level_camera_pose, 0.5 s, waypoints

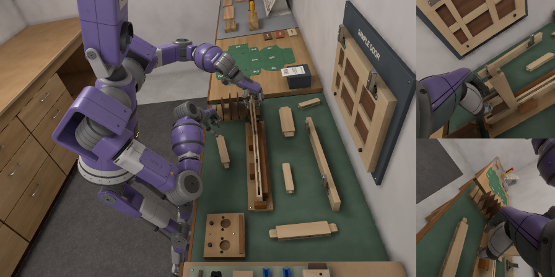R -110 783 910, 42 91 -8, 20 -1 98, 25, tips 15 19 124, 15 74 125, 6 43 74, -10 40 66. L 55 739 981, -6 100 -8, -99 -5 9, 14, tips 16 -32 124, 24 -61 125, 6 -61 125, -10 -43 56. Base. Camera 908, -13 67 73, 98 19 0
R472696477542591492520499598025t500500500i500500500m500500500r500500500 L514685495494600492401495509014t500500500i500500500m500500500r500500500 B500500500

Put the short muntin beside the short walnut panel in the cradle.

R473695478542590492520499598025r500500499 L514688495494600492401495509000t504476491i498514495m499510495 B501500500
